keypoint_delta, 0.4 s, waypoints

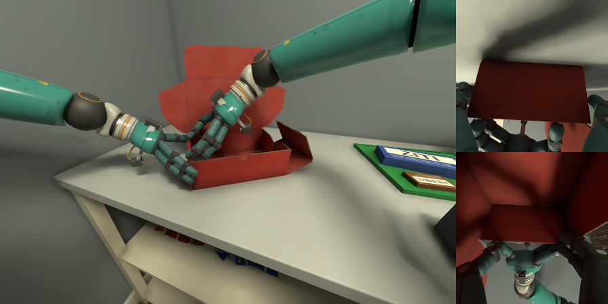R -84 155 336, -72 68 -16, 29 9 -95, 85, tips 0 -52 146, 12 50 146, -12 50 147. L -91 197 352, 82 53 20, -24 1 97, 126, tips 0 92 132, 12 -97 133, -12 -102 129. Base. Head 0 28. Camera 1067, 0 47 88, 100 0 0

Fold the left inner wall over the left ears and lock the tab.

R500504499501499497499499506t500500500i500501501m500500500 L500503499500500500500499500t500509493i500494496 B500500500
